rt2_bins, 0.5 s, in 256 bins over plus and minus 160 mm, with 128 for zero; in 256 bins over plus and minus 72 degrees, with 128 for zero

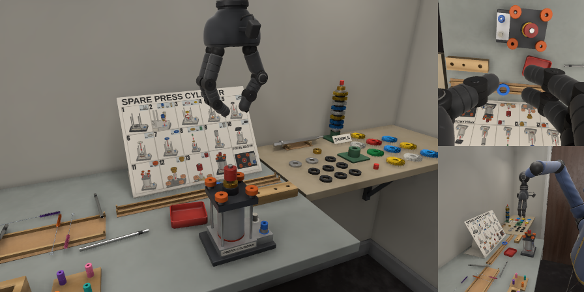R 579 58 1101, 1 -1 -100, 2 100 -1, 28, tips 0 -26 176, 15 25 178, -15 25 178. Base. Camera 56 308 1234, 86 -36 -36, -39 -92 -2

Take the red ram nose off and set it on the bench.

0 66 156 116 128 127 127 208 128 128 128 128 128 128 128 128 128 128 128 128
